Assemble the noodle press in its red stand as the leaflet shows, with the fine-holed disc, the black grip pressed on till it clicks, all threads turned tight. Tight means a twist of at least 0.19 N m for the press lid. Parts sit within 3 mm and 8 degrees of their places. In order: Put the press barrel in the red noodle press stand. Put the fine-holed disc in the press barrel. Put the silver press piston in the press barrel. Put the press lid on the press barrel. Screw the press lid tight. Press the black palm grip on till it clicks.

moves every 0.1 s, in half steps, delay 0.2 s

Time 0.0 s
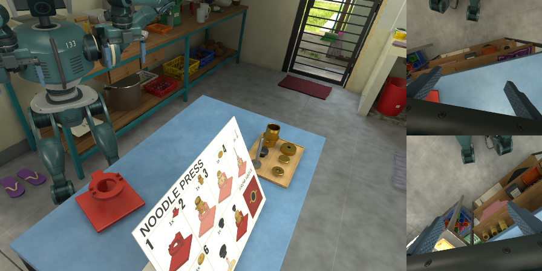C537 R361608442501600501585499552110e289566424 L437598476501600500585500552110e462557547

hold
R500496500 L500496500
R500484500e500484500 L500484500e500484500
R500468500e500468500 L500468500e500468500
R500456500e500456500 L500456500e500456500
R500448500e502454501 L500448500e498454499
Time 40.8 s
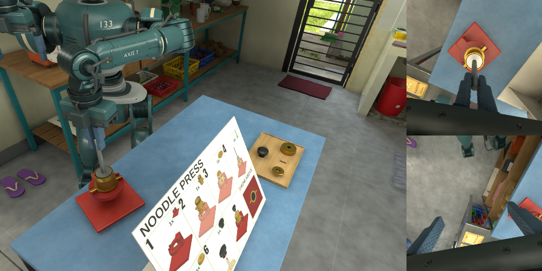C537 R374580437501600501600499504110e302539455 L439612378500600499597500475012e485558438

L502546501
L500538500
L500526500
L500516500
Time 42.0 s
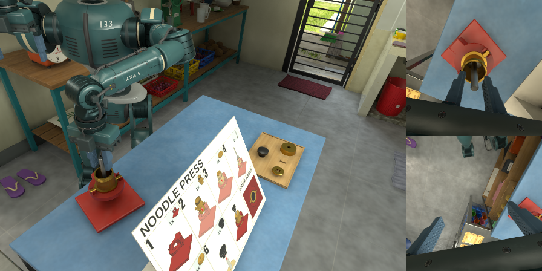C537 R374580437501600501600499504110e302539455 L439627378501600499597499474031e486564437

L499456502500500500536
L507434505
L518422514500496500500e515458517
L548442532500494500500e550462532
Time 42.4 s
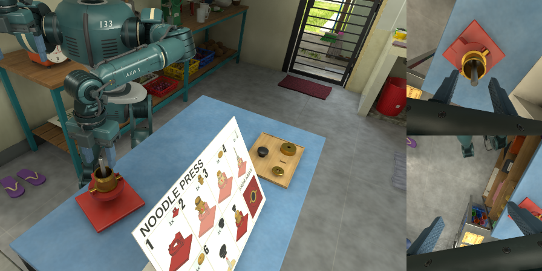C537 R374580437501600501600499504110e302539455 L439623378501600499597499474057e486562437

L580474548500492500500e581478545
L596492557502492501500
L598496556502492501500
L598496556500492500500
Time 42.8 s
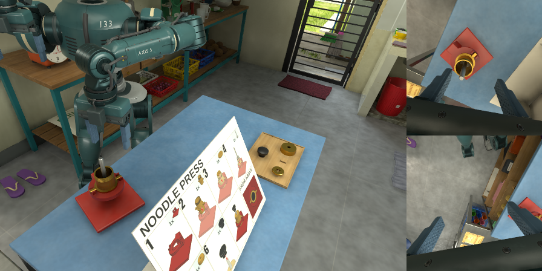C537 R374580437501600501600499504110e302539455 L449611384501600499598499478075e496556444

L598498556500490500500e579506567
L599498554503490499500e569506570
L600498552503492499500e563512570
L601498550503492499500e558516572
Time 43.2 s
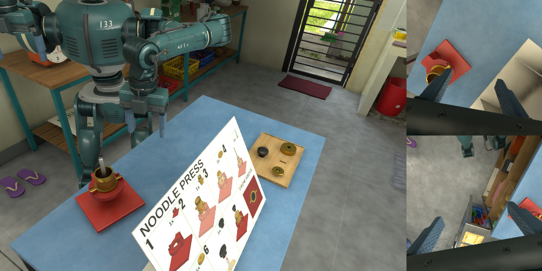C537 R374580437501600501600499504110e302539455 L470610395500600499599499485075e514557457

L601496548501492498500
L601498548501492498500
L602498546500490500500
L602500546502490501500
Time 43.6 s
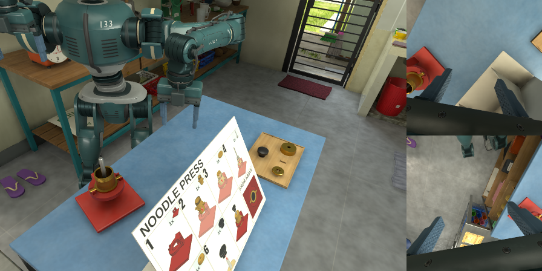C537 R374580437501600501600499504110e302539455 L491610406501600499600499491075e527560472

L602500546503492499500
L602500546501492498500
L601502544500492500500
L603506545500490500500
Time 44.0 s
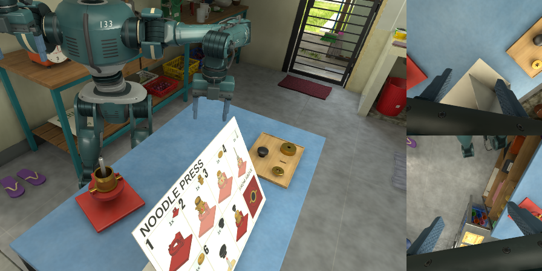C537 R374580437501600501600499504110e302539455 L513609416501600500600499497075e535567487

L603508545501490498500
L602510542501492498500
L602514542500492500500
L602520540500492500500
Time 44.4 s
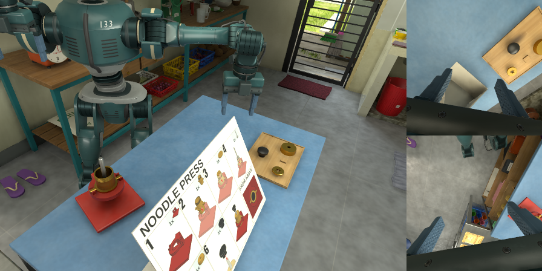C537 R374580437501600501600499504110e302539455 L535610425501600500600499504075e538573499

L601524537501492498500
L601530537501490498500
L599536537501490498500
L596546533501490498500
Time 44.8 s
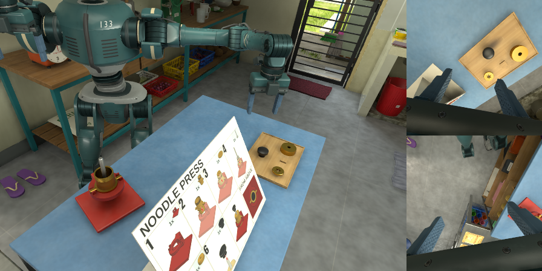C537 R374580437501600500600499504110e302539455 L557614434501600500600499510075e539577505

L592554529499492497500
L585566525498492499500
L576578521500492500500
Re500500500 L561588515501490498500e498494467
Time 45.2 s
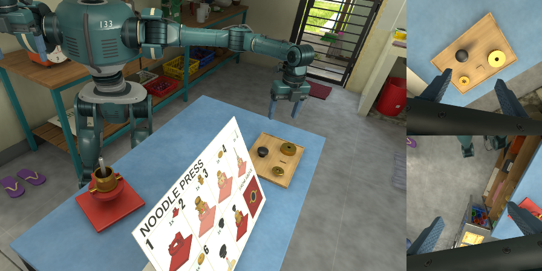C537 R374580437501600500600499504110e302539455 L577623441501600501599499517075e539578506

L548592510499490497500
L533584504499492497500
L516576502499494497500
L505556498
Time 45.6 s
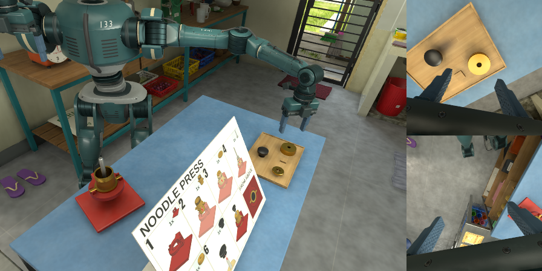C537 R374580437501600500600499504110e302539455 L591641445501600501597499523075e538577499

L503536499498498499500
L500518500500498500500
hold
hold
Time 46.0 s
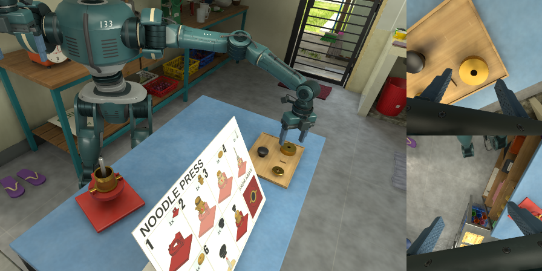C537 R374580437501600500600499504110e302539455 L593653446501600500597499526075e537580494

hold
L501512498
L499524497
L499528497
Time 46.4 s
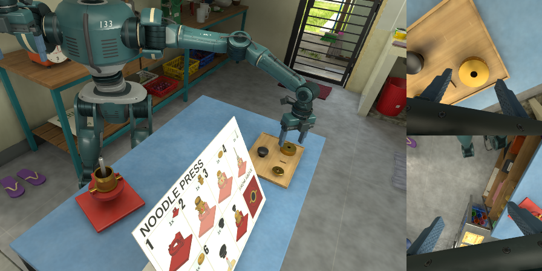C537 R374580437501600501600499504110e302539455 L593654446501600501596498526075e537580494

L500526500
L500522500
L500514500
L501506498
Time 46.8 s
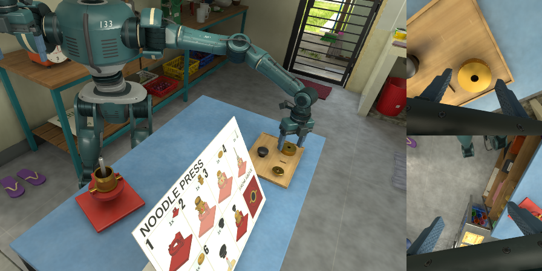C537 R374580437501600501600499504110e302539455 L593660446501600501596499526075e537582491

L502502501
hold
L500500500500500500460
L500500500500500500460
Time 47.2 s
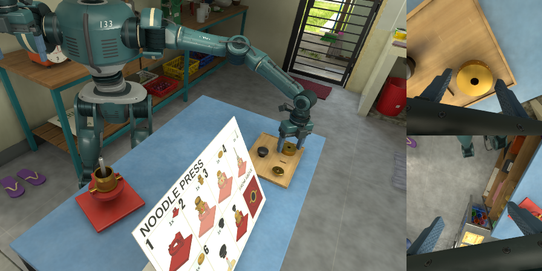C537 R374580437501600501600499504110e302539455 L593661445501600501597499526075e536583490

L500500500500500500460
L500500500500500500460
L500500500500500500460
L500500500500500500490
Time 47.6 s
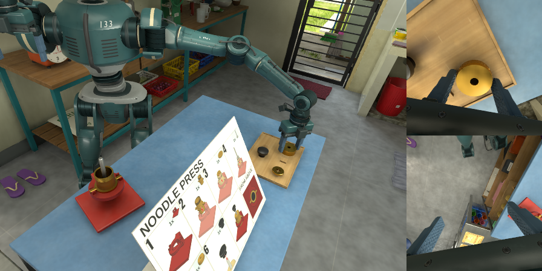C537 R374580437501600501600499504110e302539455 L593661446501600501597499526060e536583490

L500496500500500500490
L500480500500496500490
L497456501500492500500
L490428498500486500500
L483406495499482502500
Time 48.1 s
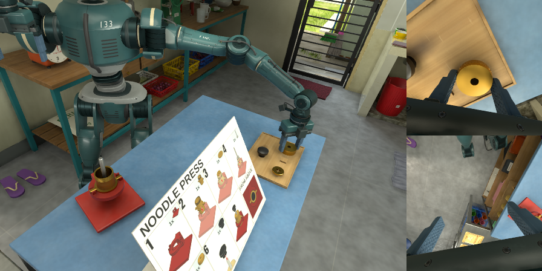C537 R374580437501600501600499504110e302539455 L593660445501600501596499527059e537582491

L469398492499478502500
L457402490500476500500
L442408484500476500500
L431416479502476501500
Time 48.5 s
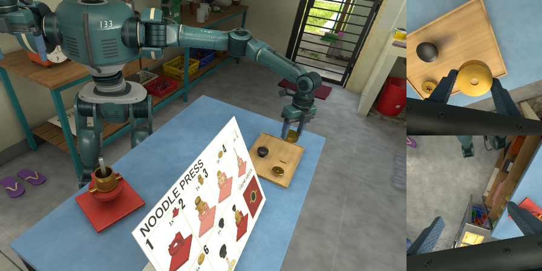C537 R374580437501600501600499504110e302539455 L589642445501600500592499539059e538578500

L420428475502476501500
L413438470499476502500
L405448467499476502500
L400456465501476503500
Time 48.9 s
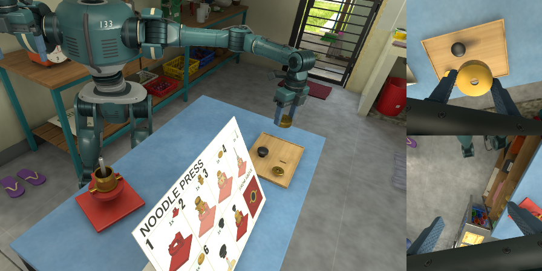C537 R374580437501600501600499504110e302539455 L576624440502600500583498555059e539578506

L397464462501476503500
L398472460499478502500
L396478459499478502500
L396482459502476501500e493474463
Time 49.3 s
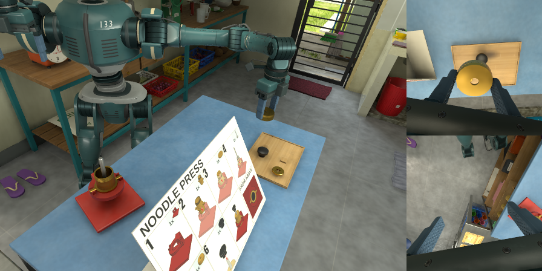C537 R374580437501600501600499504110e302539455 L556615433502600500572499569059e539577505

L395484457502476501500
L395488455499476502500
L396494457499476502500
L397496455499476502500
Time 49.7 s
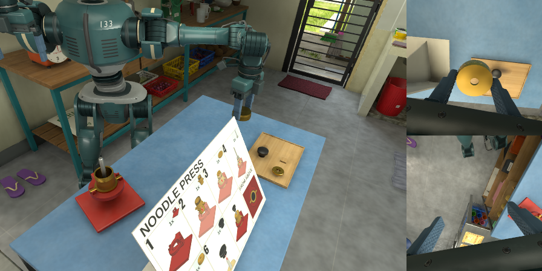C537 R374580437501600500600499504110e302539455 L534610425502600500559499581059e538572498

L397498455501476503500
L397500455501476503500e474466436
L398500454500476500500
L398498454498476499500
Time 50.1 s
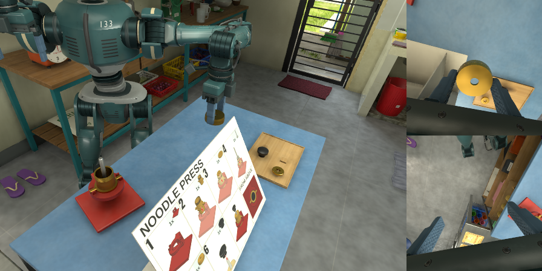C537 R374580437501600500600499504110e302539455 L512610415501600500544499590059e534567486

L398500454497476501500
L400500452499474502500
L401500451499474502500e444476429
L399502450499476502500e439478431
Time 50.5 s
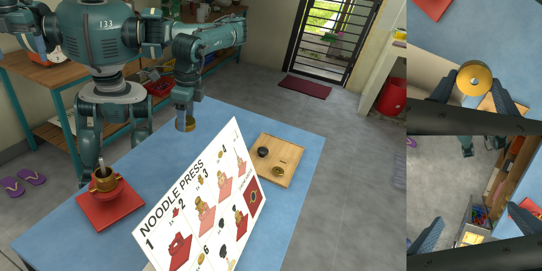C537 R374580437501600500600499504110e302539455 L490610406501600500527500596059e527561472

L400500448498476499500e432482433
L401500446498476499500e426488432
L403502447500476500500e420492436
L405502446499476502500e414494440
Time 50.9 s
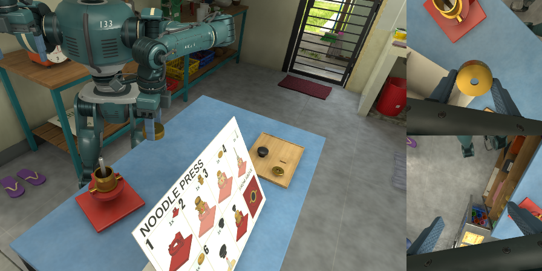C537 R374580437501600500600499504110e302539455 L469611395501600500509500600059e513557456

L413504449497478501500
L424504453498480499500
L439506463498484499500
L457508472500488500500
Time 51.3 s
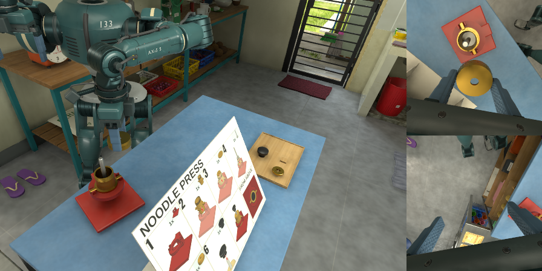C537 R374580437501600501600499504110e302539455 L449612384500600500492500600059e496556444

L478514485
L494520493
L503514499
L502504501
